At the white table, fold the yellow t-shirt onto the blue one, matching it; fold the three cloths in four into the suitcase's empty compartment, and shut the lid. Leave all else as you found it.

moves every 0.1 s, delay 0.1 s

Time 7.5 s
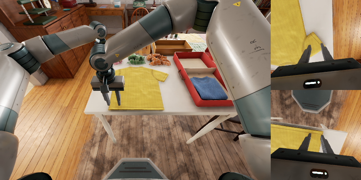C548 R474612326500600500400500500043e551510333 L455612390501600500400501500043e395549331 E500548

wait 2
R501500499 L501500499
R501503499 L501502499
R500506499 L501506499
R500509499 L501509499
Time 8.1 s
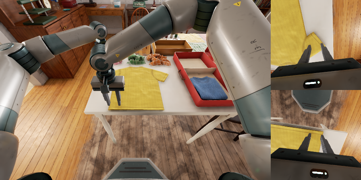C548 R474613326500600500400500500043e551510333 L455612390501600500400501500043e395550331 E500548

R500512499e496506502 L500512499
R500514499 L500514499
R500514499 L500514499
R500513499 L501512499e502505501
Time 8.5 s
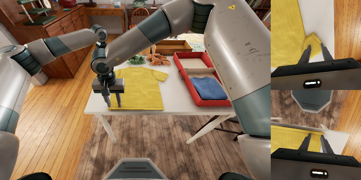C548 R473616326500600500400500500043e550511333 L455616390501600500400501500043e395551331 E500548

R500510500 L501510499
R501508499 L501507499
hold
hold
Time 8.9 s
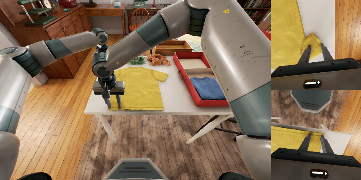C548 R473619326500600500400500500043e548514334 L455619391500600500400500500043e394553331 E500548

hold
L501504499
R501504499500500500495 L501504499500500500495
R501502499 L501502499
R501500499500500500493 L501500499500500500493
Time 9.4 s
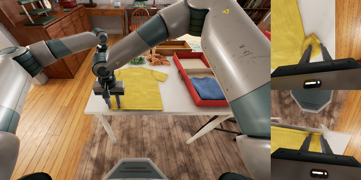C548 R473619326500600500400500500039e548514334 L455619391500600500400500500039e395553331 E500548

hold
R502500499500500501495 L502500499500500500495
L503500499
R503500499500500501494 L503500499500500500494
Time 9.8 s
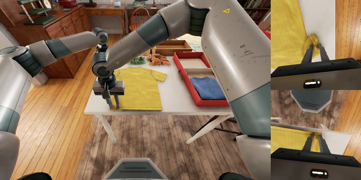C548 R473619326500600500400500500027e549513334 L455619391500600500400500500027e395552331 E500548

R504500499 L504500499
R504500499500500500494 L504500499500500500494
R505500500 L505500498
R505500500500500500495 L505500498500500500494
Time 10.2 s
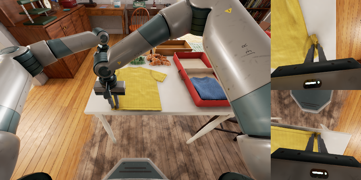C548 R474619326500600500400500500016e550513334 L456619391500600500400500500016e395552331 E500548

R506500500 L505500499
R506500499500500500496 L506500499500500500497
R507500499 L507500499
R507500499 L507500499
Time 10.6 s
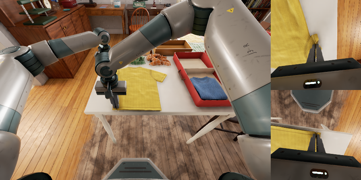C548 R476619326500600500400500500005e551513334 L458619391500600500400500500004e396552332 E500548

R508500499 L508500499
R508500499 L508500499
R507500499
hold
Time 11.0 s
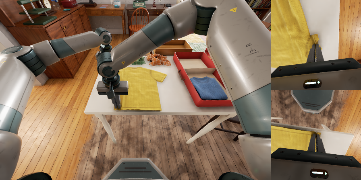C548 R478619326500600500400500500005e553513334 L460619391500600500400500500004e398553332 E500548

hold
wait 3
R501499499500500501500 L502497499
R500498499500500503500 L503492499500500501500
R500495499500500506500 L504486499500500502500
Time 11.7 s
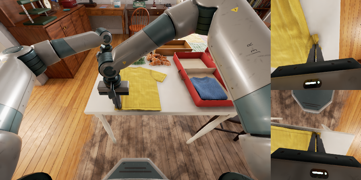C548 R478619326499600500400499500005e554513334 L460619391500600500400500500004e398552332 E500548

R500493499500500509500 L505480499500500503495
R500491499500500511500 L507475499500500504500
R500490499500500512500 L509473498500500505500
R501491499500500513500 L512475499500500507500
